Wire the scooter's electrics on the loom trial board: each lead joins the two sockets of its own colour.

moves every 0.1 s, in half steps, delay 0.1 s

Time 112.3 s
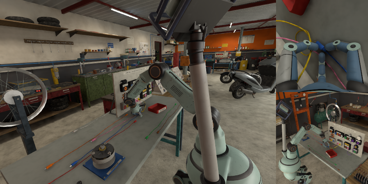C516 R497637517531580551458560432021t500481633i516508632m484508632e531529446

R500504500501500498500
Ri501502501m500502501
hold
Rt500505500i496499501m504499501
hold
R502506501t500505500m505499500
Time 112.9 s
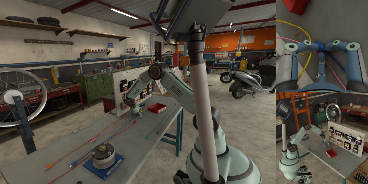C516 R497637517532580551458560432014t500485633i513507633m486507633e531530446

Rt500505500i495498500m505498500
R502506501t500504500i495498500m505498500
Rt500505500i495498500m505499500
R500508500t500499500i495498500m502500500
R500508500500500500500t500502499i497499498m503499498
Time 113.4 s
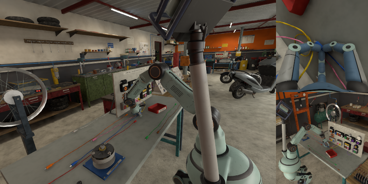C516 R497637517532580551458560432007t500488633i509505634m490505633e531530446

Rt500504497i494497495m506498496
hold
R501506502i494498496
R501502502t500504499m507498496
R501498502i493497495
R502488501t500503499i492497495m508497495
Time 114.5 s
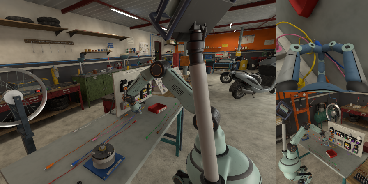C516 R497630517532580551458560432001t500493630i509503633m491503633e534526444

Rt500505497i488495491m512495491
hold
hold
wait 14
Rt500504498i489495492m511496492
hold
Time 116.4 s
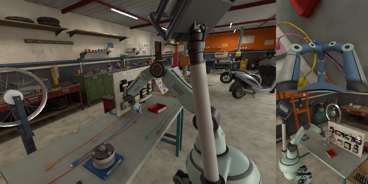C516 R497630517532580551458560432001t500493630i509503633m491503633e534526444

hold
Rt500503499i490496494m509496494
hold
hold
R494498486i490496493m510496493
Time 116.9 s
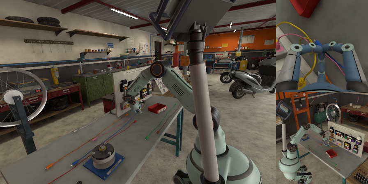C516 R497630517532580551458560432001t500493631i508503634m491503633e534526444

R480494466
R476486442
R480478422
R505464421
R537450431500498500500t500504498
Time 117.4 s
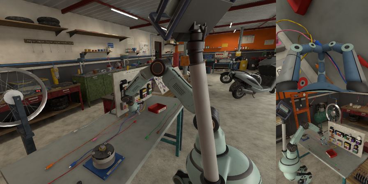C516 R493626503532580552458561432001t500493631i509503634m491503633e535521436

R551448456501488502500t500505497i488495491m511495491
R547454486505474505500m512495491
R535466508506466508500
R524476519506466510500t500503498i490496493m510496493
R514480526506466508500
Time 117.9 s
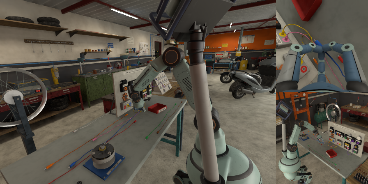C516 R504614497516579560469561427001t500494631i509503634m491503633e553507427

R509484529506464508500
R506484531506464508500
R505482535506464508500
R505480535507466506500t500504498
R505476535507464506500
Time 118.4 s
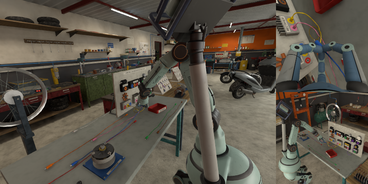C516 R505609506489576564490564423001t500493631i509503634m491503633e563503424

R507468537507464506500
R507464537507464504500
R505460536510464503500
R503456536508464502500
R503452536508466500500
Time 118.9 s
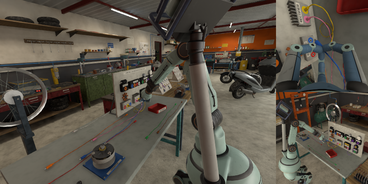C516 R506600515464571561513568428001t500494631i508504634m491504634e568501422

R505446536509464498500
R503444536509464496500
R501444535510464494500
R496446538510466492500
R491450539509468490500
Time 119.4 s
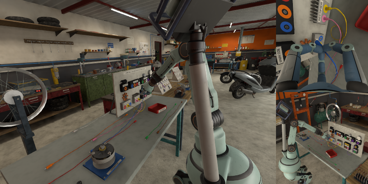C516 R505585526446568550540573444001t500494631i508504634m491504634e570501424

R480454544509468488500
R468464549509470490500
R460478547506478493500
R457494538503490497500
R467500522
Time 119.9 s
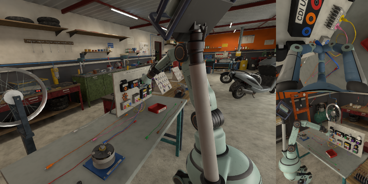C516 R497577538441570541557572460001t500494631i508504634m491504634e565506435

R485500508
hold
hold
hold
hold
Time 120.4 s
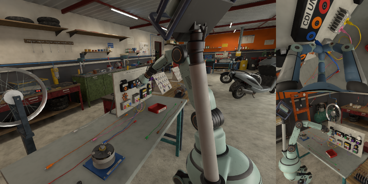C516 R495577539441569541557572460001t500494631i508504634m491504634e564506437

hold
hold
hold
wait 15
R497500503500498500500
R494502507502494501500
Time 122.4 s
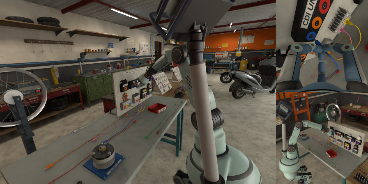C516 R494577539441569541557572460001t500494631i508504634m491504634e564507437

R492502508502492501500
R492502508500492500500
R492500508500492500500
R490500506
R490500506
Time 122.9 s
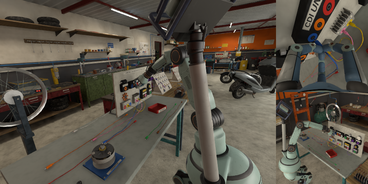C516 R492577541438569537559572465001t500494631i508504634m491504634e563508440

R490500506
R490500506
R490498506
R490500508i489495492m511495492
R487500509t500504497i488494491m512494491
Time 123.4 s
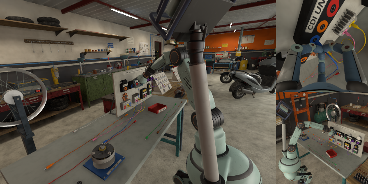C516 R490577542438569537559572465001t500494631i508504634m491504634e562509442

R485500508t500505496i487493490m513494490
R483502510m513493490
R483502510
R483502510
R480504513
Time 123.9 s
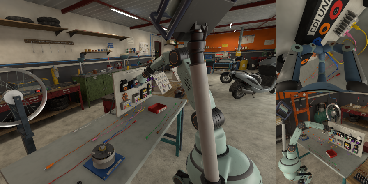C516 R489577543438569537559572465001t500495630i509505633m491505633e561510443

R475504514
R472504517
R470504519t500503498
R493506502500500500500
Rt500501500i488489493m513490493
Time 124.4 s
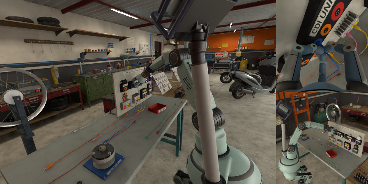C516 R488577543438569537559572465001t500497629i509507633m491507633e561510443

Rt500502499
Rt500503498i487491491m513492491
hold
hold
R496504501i486491491
R501504496
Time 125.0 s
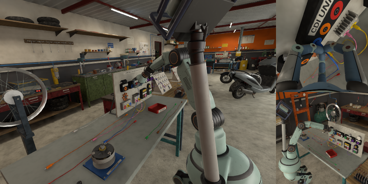C516 R489577543438569537559572465001t500495630i509505633m491505633e561510443

R501504496
Rm513493490
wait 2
Rt500504497i488494491m512495491
Rt500497500i496499495m504499495
Rt500490502i505504498m496504498
R503498497t500488502i508506499m493506499
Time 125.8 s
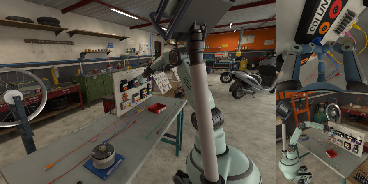C516 R489577543438569537560572465003t500491630i509504632m491504632e562510442

R515490492t500489502i508507500m491507500
R523482484500498500500i505504501m495504501
R530474465501496498500t500498500
R532472444499492498500
R519478424499486496500t500501500
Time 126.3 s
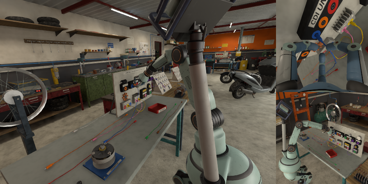C516 R495572535437570535561572466023t500480632i517510633m483510633e566505434

R500486409500478494500
R480498405500472492500m500499500
R467510408498470491500
R457522416496468491500
R448530417496466493500
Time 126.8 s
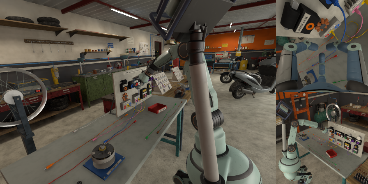C516 R490573510436574519572567483022t500481632i517510633m483509632e569501424

R444532423495466495500
R443534427496464493500
R441538428496464493500
R440538432495466495500
R440540432497464497500
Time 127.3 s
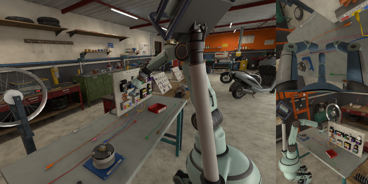C516 R474582488438579496578562506022t500481632i517510633m483509632e564503427

R436540431497464497500
R435542433497464497500
R437542435497466497500
R437544435499466498500
R435544435499466498500
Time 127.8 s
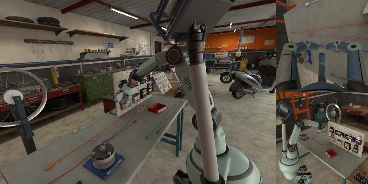C516 R455595467447580473573559533022t500481632i517510633m483509632e552509433

R436544437498466499500
R436546437500466500500
R436548437499468502500
R437552435499470502500
R440554438501472502500
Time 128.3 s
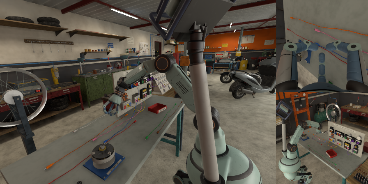C516 R440607451457580459562559552022t500481632i517510633m483509632e536521437

R442556439501472504500
R447558444501476504500
R456560455501480504500
R472556472501488504500
R485550486
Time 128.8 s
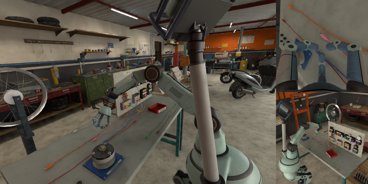C516 R428623437464580452548560564022t500481632i517510633m483509632e522533437

R495528495
R499508498
hold
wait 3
R502500501
R501500502
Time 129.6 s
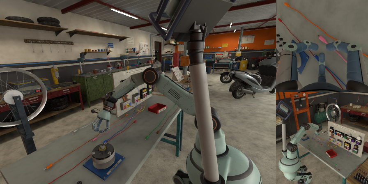C516 R427627436464580452548561564022t500481632i517510633m483509632e521535437

hold
hold
hold
R494512492
R488524484
R482530481501498498500
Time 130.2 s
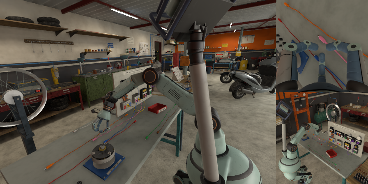C516 R426629436464580452548561564022t500481632i517510633m483509632e519536437

R483530485
R492528492
R499522498
R500518500
R500514500
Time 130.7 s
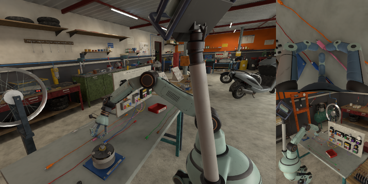C516 R424636433465580451548560564022t500481632i517510633m483509632e516541437

hold
Ri500500501
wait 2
R498502499500500500500t500505500i495498500m504498500
R498504499
R501504498t500504500i495498500m504498500
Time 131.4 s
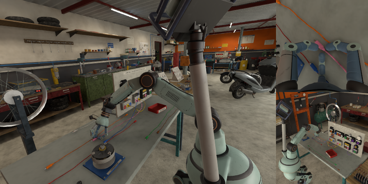C516 R424637433465580452548560564015t500485632i514508633m486508633e516541437

R501504498t500504500i495498500m504498500
Rt500504500i495498500m504498500
R498506499t500504500i495498500m504498500
Rt500502500i495498500m505498500
Rt500499500i500500499m502499500
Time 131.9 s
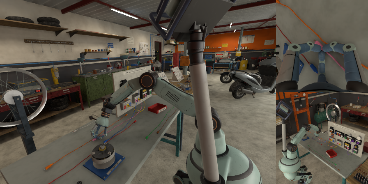C516 R424637433464580452548560564005t500489632i509505634m490505633e516541437

Rt500503498i495498496m505498496
R501504498t500504498i494497495m506497495
R501500498t500505498i493497495
R501496498i492496495m507497495
R500486500t500504498i491496494m508496494
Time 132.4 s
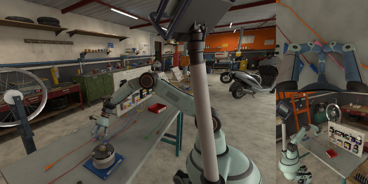C516 R424637433465580452548560564004t500491631i509505633m491505633e516541437

R500476500
R500466500t500503499i491496494m509497494
R500464500
R500476500
hold
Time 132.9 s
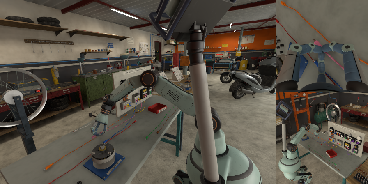C516 R424630433464580452548560564001t500493630i508503633m491503633e518538436

hold
hold
hold
R505478505500502500500
R515458514498506499500
R538452535498510499500
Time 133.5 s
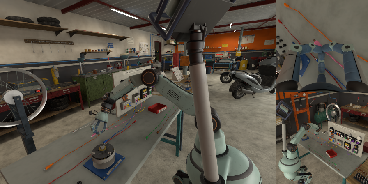C516 R425625434464580452549560563001t500493630i508503633m491503633e520535436

R558458555497516497500
R569464566497520497500
R574472570497522497500
R576476572497524497500
R576478572497524497500
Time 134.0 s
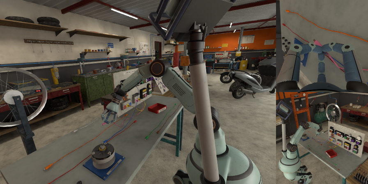C516 R443616452456579457561561550001t500493630i508503633m491503633e535522439

R576480570499524498500t500504498i490496493m510496493
R576482570500524500500t500503498
R578482573500526500500t500503499i491496494m509497494
R579482573502528501500
R578484573502528501500t500503498i490496493m510496493
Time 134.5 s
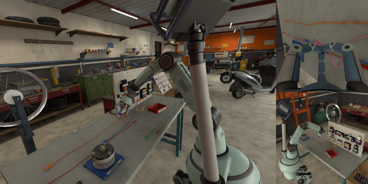C516 R464610472447579469571562533001t500493631i508503633m491504633e549514440

R576484572502528501500t500504498i489495492m511495492
R576486572504528501500t500505497i488494491m512495491
R576486570504528501500i487494491
R574486570506528502500
R576488572506528502500i489495492m511495492
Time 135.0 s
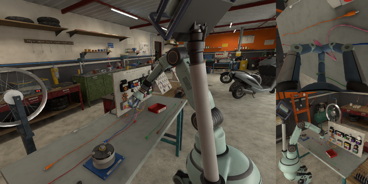C516 R485606493439578487577563515001t500493631i508503633m491503633e560509438

R576488572506528502500i488494491m512495491
R575490574506528502500i489495492m511495492
R574492572506526502500i487494491m512495491
R573492574508526500500i489495492m511495492
R575494576508526500500t500504498m510496493
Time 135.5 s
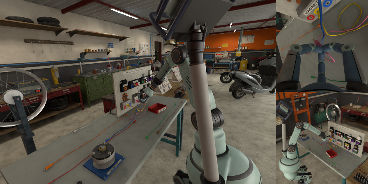C516 R505603514436577507577564499001t500493631i508503633m491503633e566507439

R573494576508526502500t500505497m511495491
R572498578508526502500t500504498m510496493
R570500577508524502500i490496493
R570504579508522500500i489495492m511496492
R568508579508522500500
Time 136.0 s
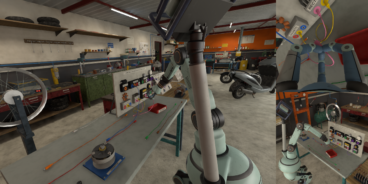C516 R527603538439574528574566485001t500493631i508503634m491503634e570509446

R565512582508520502500t500505497i488495491m512495491
R560520583506518502500t500506496i487494490
R555528586506518502500m513494490
R547534585506516502500
R536538589506514502500
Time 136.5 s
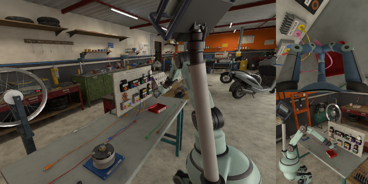C516 R541609560443572541569568477001t500493631i508503634m491503634e574518460

R522542593506512500500
R501540594506510500500
R479534592506508502500
R453524581506506502500
R435518569
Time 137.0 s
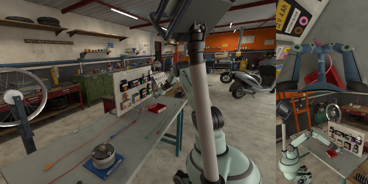C516 R540619585446570548567569474001t500493631i508503634m491503634e574535477

R437508549504502501500
R450504532
R471500515
R488500505t500504498i490495493m510496493
hold
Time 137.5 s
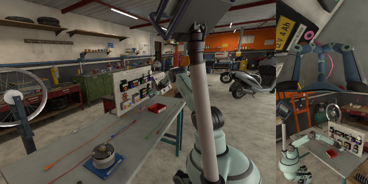C516 R529621593447569549567570474001t500493631i508503634m491503634e570543482

hold
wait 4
R495498503500498500500
R492496506
R490498506501496498500
R490496506
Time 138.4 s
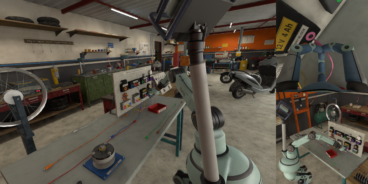C516 R528620594446569549567570476001t500493631i508503634m491503634e570544482

R490498506499498498500
R490500506
R490500506
R492498506
R492500506
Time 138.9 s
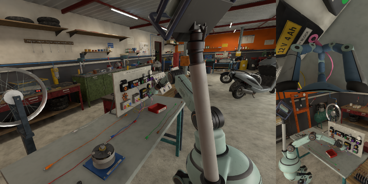C516 R525620595447570548569569476001t500494631i508504634m491504634e569547483

R490500508i489495492m511495492
R488500507t500505497i488494491m512495491
R486500506t500505496i487493490m513494490
R483500508t500505496i486493489
R481500509m513493490
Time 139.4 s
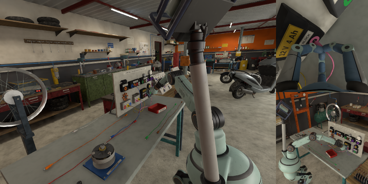C516 R524620596447570548569569476001t500495630i508505634m491505634e568549484

R478502511
R476502512
R474502514
R475504514
R471504515
